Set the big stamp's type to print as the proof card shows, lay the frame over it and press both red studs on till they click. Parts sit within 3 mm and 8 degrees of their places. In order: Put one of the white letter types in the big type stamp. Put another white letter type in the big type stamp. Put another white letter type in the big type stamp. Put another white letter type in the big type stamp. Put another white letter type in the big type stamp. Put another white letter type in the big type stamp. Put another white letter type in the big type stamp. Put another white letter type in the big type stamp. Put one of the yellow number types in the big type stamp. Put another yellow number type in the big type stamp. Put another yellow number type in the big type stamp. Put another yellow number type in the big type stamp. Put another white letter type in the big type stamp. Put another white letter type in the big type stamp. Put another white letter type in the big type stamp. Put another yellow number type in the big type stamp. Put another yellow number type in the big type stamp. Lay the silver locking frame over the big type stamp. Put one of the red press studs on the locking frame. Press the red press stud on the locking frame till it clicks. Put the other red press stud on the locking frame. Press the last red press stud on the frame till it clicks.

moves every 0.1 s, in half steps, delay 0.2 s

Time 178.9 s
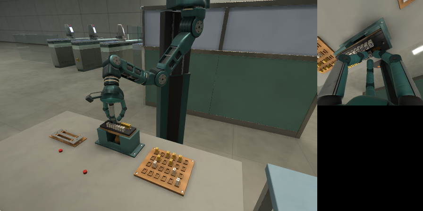C526 R451591404500600500491500600017t500484652i515509653m486508652e497558459

hold
R500494500
R500490500
R500484500
R500480500
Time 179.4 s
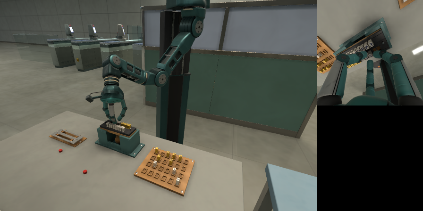C526 R451591404500600500491500600018t500483652i515509652m485509652e497558459

R500486500
hold
hold
R514500493
R528500487
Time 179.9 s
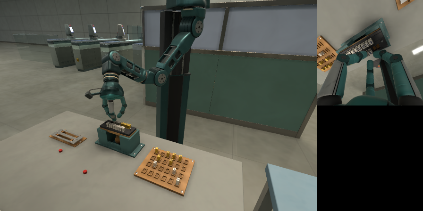C526 R451588404500600500491500600018t500483652i515509652m485509652e496557459

R545500481
R557498474501500502500
R573498466
R585500461
R590502458501500502500
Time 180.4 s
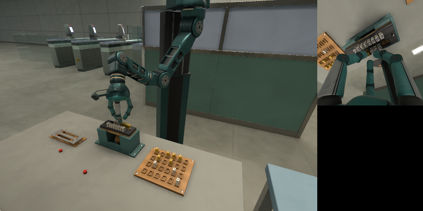C526 R462587399499600500491500600018t500483652i516509652m485509652e504561456

R590506460
R588512460501500502500
R586518459
R585524461501500502500
R583532462
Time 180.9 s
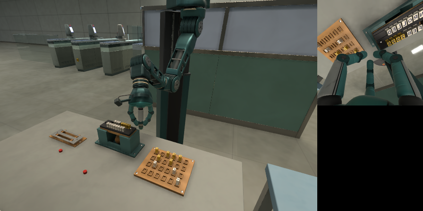C526 R486589388497600501491498600018t500483652i516509652m485509652e518565452

R581538462
R580540464499500502500
R570536469501500502500
R557530474
R541522480
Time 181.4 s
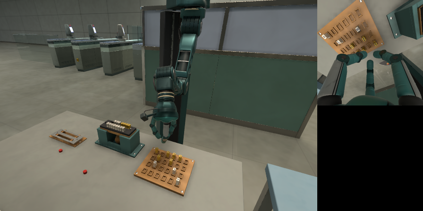C526 R506598378495600502491497600018t500483652i516509652m485509652e528567451

R528516487
R516508494499500502500
hold
hold
hold
